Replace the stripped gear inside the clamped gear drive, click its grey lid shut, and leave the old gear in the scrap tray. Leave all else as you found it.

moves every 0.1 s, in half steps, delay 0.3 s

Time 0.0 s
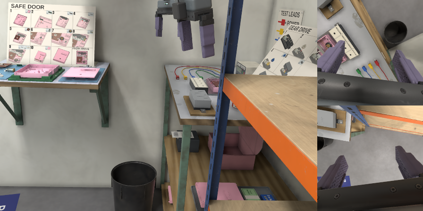C519 R526528434519598506537499407094e446441406 L513531544501599486423510563094e508423617

hold
B501496495
B504486483
B507473466
B510461451
B512452440
B513447435
B513447435
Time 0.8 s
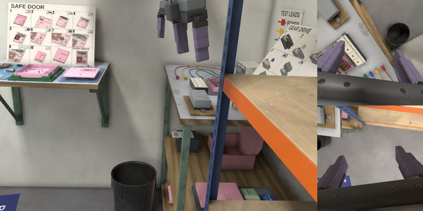C519 R520528419520598505531499405094e440441399 L515531530500599486428510568094e514423607

B511451439
B510459447
B508470461
B505483477
hold
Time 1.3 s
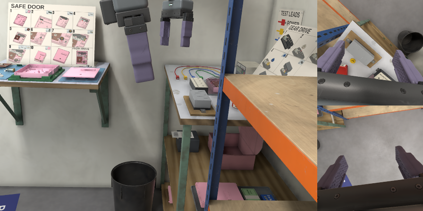C519 R489528366520598500505499400094e404441366 L512531474496599486448510585094e532423545

hold
hold
hold
hold
hold
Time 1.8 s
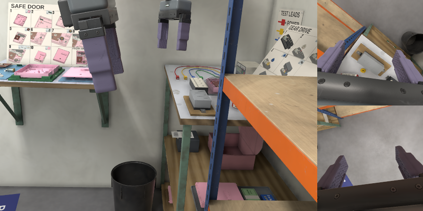C519 R483528361520598499501499400094e399441363 L511531468496599486451510587094e533423537

hold
L504506502497494502480
L510514508491488505500
L521526516484478512500
L528536521474468520500
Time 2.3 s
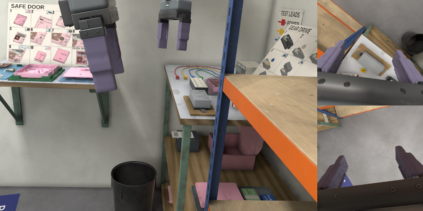C519 R483528360520598499501499400094e399441363 L511532467496599485449511586094e533424538

L536546525466458525500
L543554530461450528500
L549558532459446529500
L551558532459446529500
L554556533457446530500
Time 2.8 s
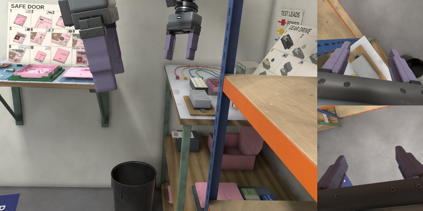C519 R483528360520598499501499400094e399441363 L520542473487590458422517560074e536439565

L553554536458446527500
L547548533463452524500
L539540528470460520500
L531526517478472513500
L518514510486484508500
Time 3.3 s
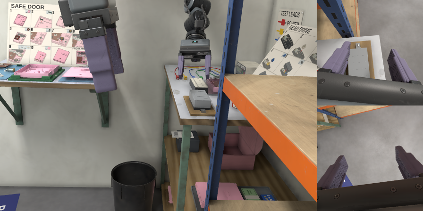C519 R483528360520598499501499400094e399441363 L533557482496565425401507511074e525461590

L509506504
hold
L500500500
L498500501500498500500
hold
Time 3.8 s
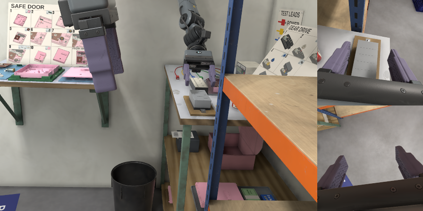C519 R483528360520598499501499400094e399441363 L538561485503557418400500497074e520467593

hold
L502506492
L503510485
L501510481
L501512486499502498500
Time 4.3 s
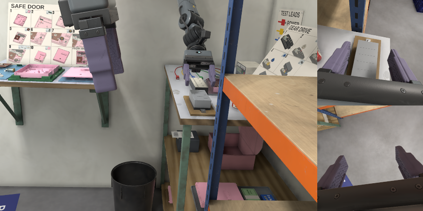C519 R483528360520598499501499400094e399441363 L538562484503557418400500496074e520467592

L501518495
L499522498
L499520498
L500516500
hold
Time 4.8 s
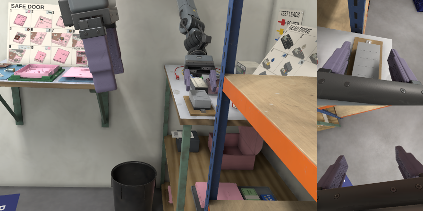C519 R483528360520598499501499400094e399441363 L538566481503556417400500497074e520471588

L500502500
L500500500500500500470
hold
hold
hold
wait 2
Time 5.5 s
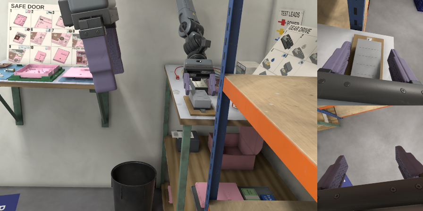C519 R483528360520598499501499400094e399441363 L538568481503556417400500497074e519472587

L500498500
L500492500
L500482500
L502474499
L502472499
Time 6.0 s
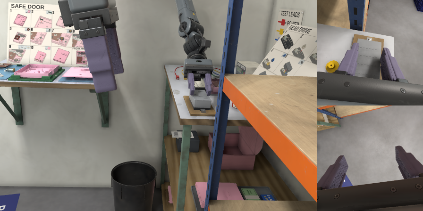C519 R483528360520598499501499400094e399441363 L538568481503556417400500497044e519471588

L500474500
L498478501
L500488500
L500496500
hold
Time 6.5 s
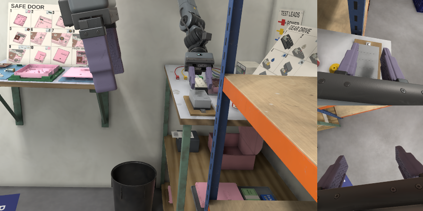C519 R483528360520598499501499400094e399441363 L538561481503556417400500497044e521467591

hold
L500500500500500500528
hold
hold
hold
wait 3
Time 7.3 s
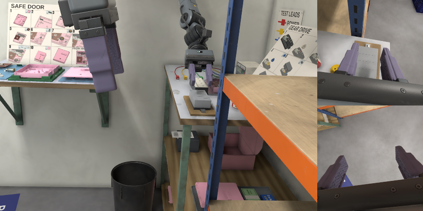C519 R483528360520598499501499400094e399441363 L538560481503556417400500497058e521467591

hold
L500502500
L500510504e501500495
L501520509
L502532511
L501542513501498502500
L500538507
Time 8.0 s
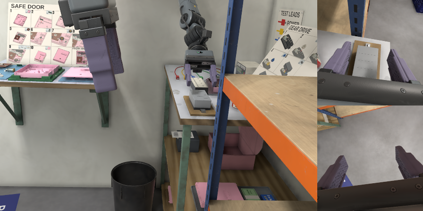C519 R483528360520598499501499400094e399441363 L538561482503556417400500497072e521468590

L499532503500500500500
L500524500
L500518500
hold
hold
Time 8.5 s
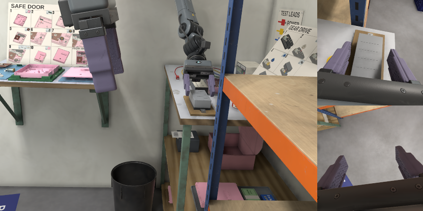C519 R483528360520598499501499400094e399441363 L539570484503556418400500496072e519472588

L503500501500500500472
hold
L500500500
hold
hold
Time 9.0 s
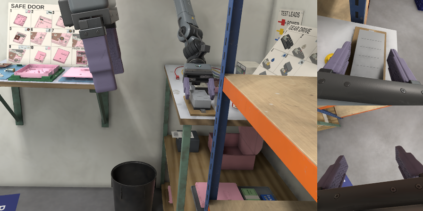C519 R483528360520598499501499400094e399441363 L539573484503556417400500496072e518474586

hold
L500498500
L500490500
L500480500
L500474500
L500472500
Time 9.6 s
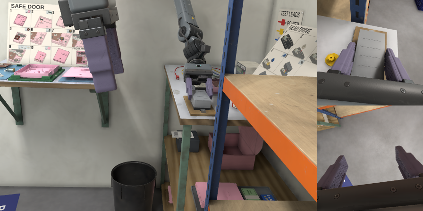C519 R483528360520598499501499400094e399441363 L539572484503556417400500496057e518473587

L497474499
L500478500
L500488500
hold
L500500500
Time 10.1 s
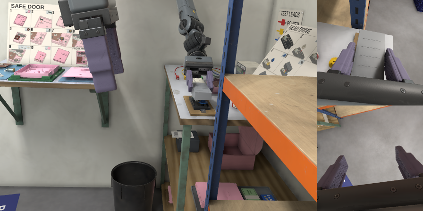C519 R483528360520598499501499400094e399441363 L539565484503557418400500496057e520469590

hold
L501500502
L498494508
L493490520
L486490543
L478492562
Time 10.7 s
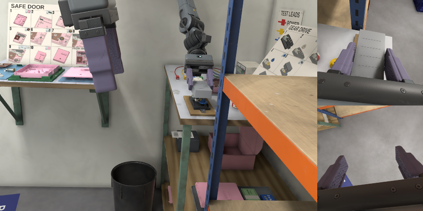C519 R483528360520598499501499400094e399441363 L538564484503556417400500496057e520468591

L472494579
L468498588
L467504591
L468510588
L471518577
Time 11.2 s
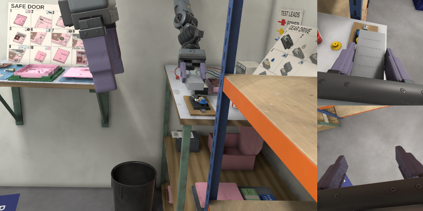C519 R483528360520598499501499400094e399441363 L533562500503557418400500496057e517464602

L478528562e483502519
L484540544e492512502
L489546529
L495542515
L498534504
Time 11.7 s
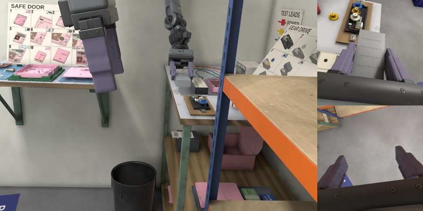C519 R483528360520598499501499400094e399441363 L526567521503556418400500496057e509461614

L500522500
L500512500500500500510
L501506502
hold
hold
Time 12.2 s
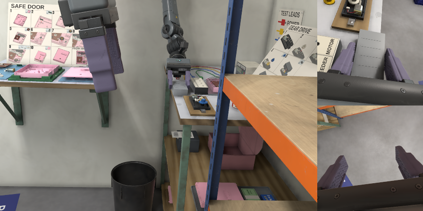C519 R483528360520598499501499400094e399441363 L525576523503556417400500497057e508467611

hold
hold
L500488500
L502476499
L504464495500496500500
L505456485500494500462
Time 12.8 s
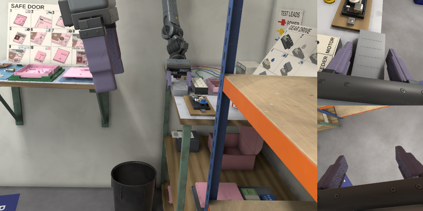C519 R483528360520598499501499400094e399441363 L525576523503556417400500497067e508467612

L512456465500490500500
L519464445500484500500
L525474425499478498500
L528484414499472498500
L533492409500470500500
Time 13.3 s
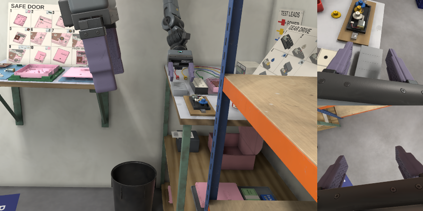C519 R483528360520598499501499400094e399441363 L528565516510556418401500488051e509462614

L533496409498470501500e517540442
L533500409499470498500
L530502413500472500500
L525506425500474500500
L523508440500478500500
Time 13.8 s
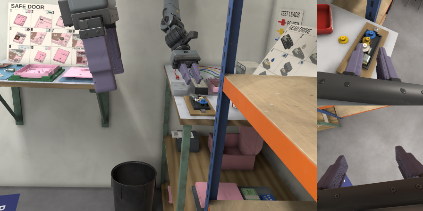C519 R483528360520598499501499400094e399441363 L536563492532556423407500462029e513472600

L513510460500486500500
L509508476500492500500
L504506491
hold
L500500500
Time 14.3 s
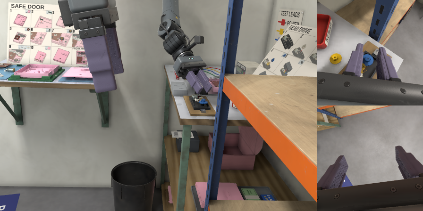C519 R483528360520598499501499400094e399441363 L541565477543556429415500448029e513480589

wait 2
L500508500
L500516500
L500520500
L501522502
L501520502
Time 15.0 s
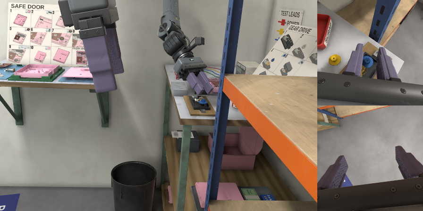C519 R483528360520598499501499400094e399441363 L542566477544556430415500447029e512482586

L500512500
hold
L500502500
L500500500499500498479
L500500500
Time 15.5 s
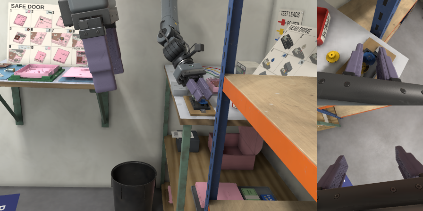C519 R483528360520598499501499400094e399441363 L542571477544556429415500447029e511483585

hold
hold
hold
hold
L500498500
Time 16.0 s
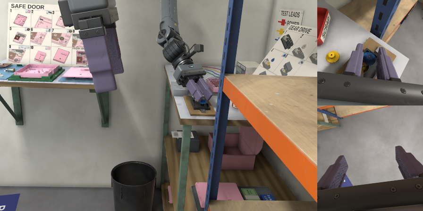C519 R483528360520598499501499400094e399441363 L542571477544555429415500447019e511484585

L500490500
L500480500500500500497
L500476500500500500497
L502478499500500500497
L502486499500500500497
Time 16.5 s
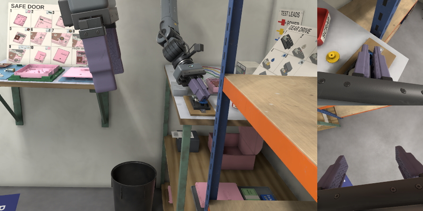C519 R483528360520598499501499400094e399441363 L542569477544555429415500447010e511483586

L500494500500500500497
L498500501500500500497
L500502500500500500497
L500502500500500500497
L499500498500500500497
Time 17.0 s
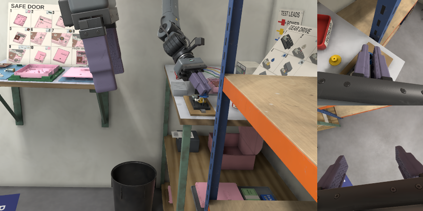C519 R483528360520598499501499400094e399441363 L542566477544555429415500447010e512481587

L500500500500500500497
L500500500
L500500500500500500497
L502498499
L510496497
L523492496500500500497
L545492490500500500497
L567496484500500500497
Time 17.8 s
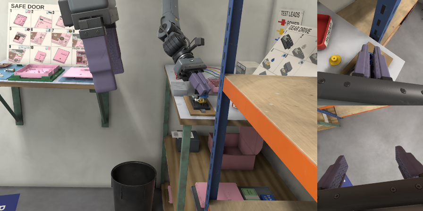C519 R483528360520598499501499400094e399441363 L542566477544555429415500447010e512481587

L578504482
L576514483e516496456
L559532486
L539544491
L519546496
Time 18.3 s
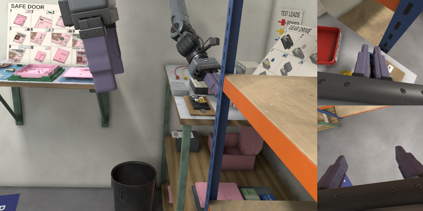C519 R483528360520598499501499400094e399441363 L558565473544555429415500447010e516479580

L507540500
L503528501
L500516500500500500519
hold
L500502500
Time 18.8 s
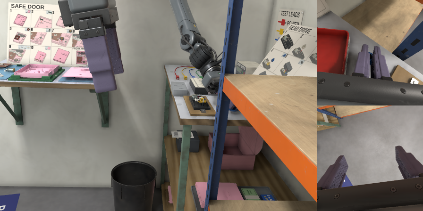C519 R483528360520598499501499400094e399441363 L566576471544555429415500447010e514484570

hold
hold
hold
hold
hold
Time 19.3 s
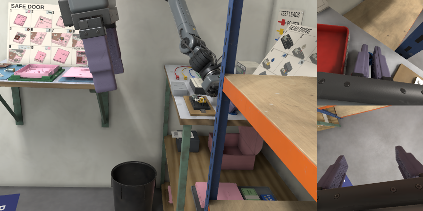C519 R483528360520598499501499400094e399441363 L565577471544555429415500447026e513485569

L500486500
L498470501
L490454506
L473448513503500501500
L450456522
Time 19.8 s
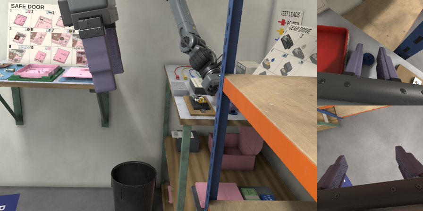C519 R483528360520598499501499400094e399441363 L565574471544555429415500447029e515483572

L429472530502500503500
L416490535502500503500
L420502533503500501500
L440508524
L464510514501500502500
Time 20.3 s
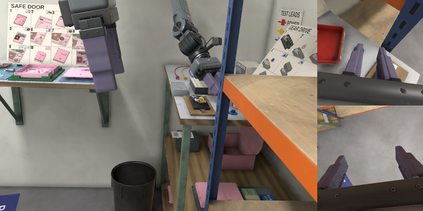C519 R483528360520598499501499400094e399441363 L550565478544557431415500447029e515478587

L487506505
L498502501
hold
hold
L500508500
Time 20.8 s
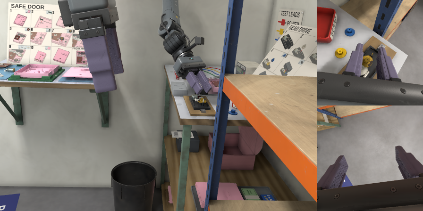C519 R483528360520598499501499400094e399441363 L541566482543558431415500447029e512479590

L502516499
L500520500
L500520500
L501518502
L501512502
L500506500
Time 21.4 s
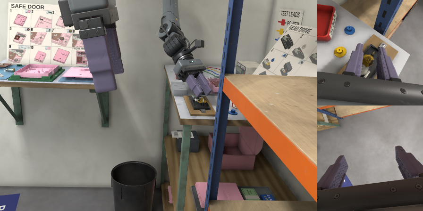C519 R483528360520598499501499400094e399441363 L541570482543559431415500447029e511481589

hold
hold
L500500500500500500478
hold
hold
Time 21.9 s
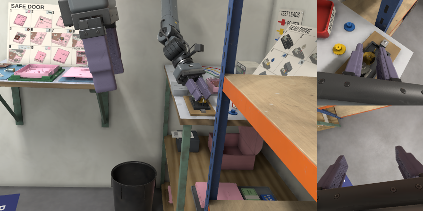C519 R483528360520598499501499400094e399441363 L542572482543559431415500447029e511482588

hold
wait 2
L500498500
L500490500500500500497
L500480500500500500497
L502476499500500500497
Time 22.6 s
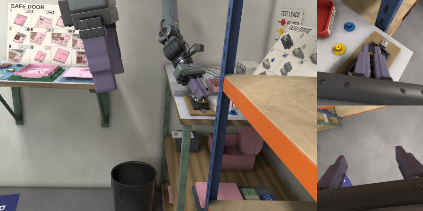C519 R483528360520598499501499400094e399441363 L542572482543559431415500447010e511482588

L503478501500500500497e510486506
L500486500
hold
hold
hold
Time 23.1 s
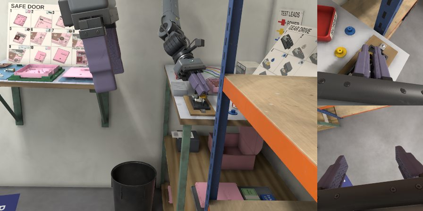C519 R483528360520598499501499400094e399441363 L542567482543558431415500447010e513479590

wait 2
L510494501
L525490499
L551488500
L574492500
L594494503
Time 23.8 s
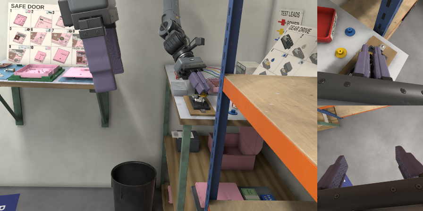C519 R483528360520598499501499400094e399441363 L543566482543558431415500447010e513478590

L600498501
L600504501
L594514503
L577524501
L557534502
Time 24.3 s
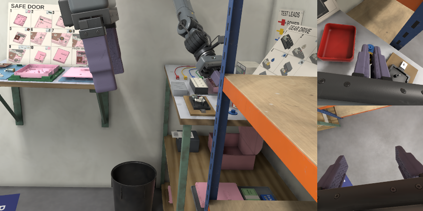C519 R483528360520598499501499400094e399441363 L566565482543558431415500447010e518475584

L532542502
L514542501
L505530501
L502516499499500498519
L501506502
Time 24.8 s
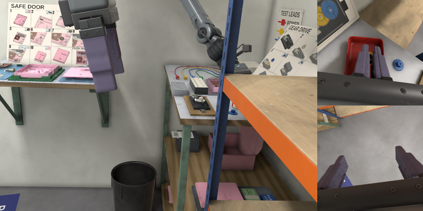C519 R483528360520598499501499400094e399441363 L582572482543558431415500447010e518479574

L500502500
hold
hold
hold
hold
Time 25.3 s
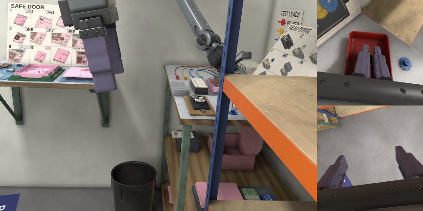C519 R483528360520598499501499400094e399441363 L582576482543558431415500447012e516482570

hold
L500488500
L497476499
L486472504500496500500
L469474507500494500500
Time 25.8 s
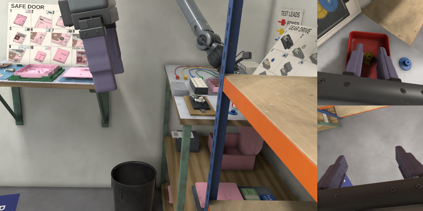C519 R483528360520598499501499400094e399441363 L582576482543558431415500447029e517481571

L442484511499492498500
L423494515496488498500e484502549
L417502516496488498500e480510542
L425502514497488499500
L445506509497492499500
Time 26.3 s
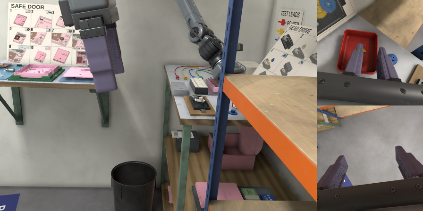C519 R483528360520598499501499400094e399441363 L571570485549557434419500441029e516479582

L468510505499496498500
hold
L497502499
hold
hold
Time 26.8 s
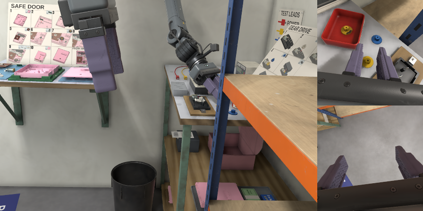C519 R483528360520598499501499400094e398441363 L558572487553555436423500436029e512482587

L502508499
L502516499
L502520499
L503520501
L501518502
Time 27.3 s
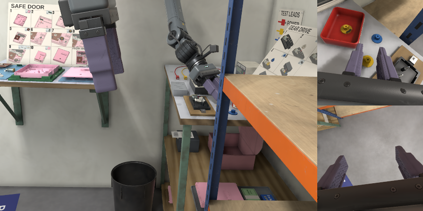C519 R483528360520598499501499400094e399441363 L558573487553555436423500436029e511483586

L500512500
L500506500
L500502500
hold
L500500500500500500478
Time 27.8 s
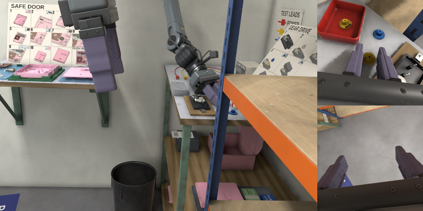C519 R483528360520598499501499400094e399441363 L559577487553555436423500436029e510485584

hold
hold
hold
hold
hold
L500494500500500500497
